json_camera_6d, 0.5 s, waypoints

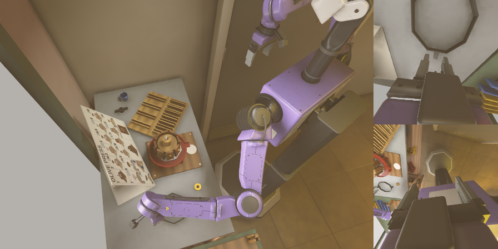R 290 -276 936, -2 52 86, 79 -51 33, 94. L -130 389 984, -2 52 85, 46 76 -45, 33. Base. Camera 1085, 2 -52 -86
{"right": {"position": [0.290, -0.276, 0.936], "rotation": [-0.609, -0.685, 0.401, 0.793, -0.513, 0.328], "gripper": 0.094}, "left": {"position": [-0.130, 0.389, 0.984], "rotation": [0.886, -0.387, 0.255, 0.463, 0.762, -0.453], "gripper": 0.033}, "base": [0.000, 0.000, 0.000]}

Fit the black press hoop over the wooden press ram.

{"right": {"position": [0.290, -0.276, 0.936], "rotation": [-0.608, -0.685, 0.401, 0.793, -0.513, 0.328], "gripper": 0.094}, "left": {"position": [-0.131, 0.402, 1.004], "rotation": [0.889, -0.386, 0.248, 0.459, 0.762, -0.457], "gripper": 0.033}, "base": [0.000, 0.000, 0.000]}
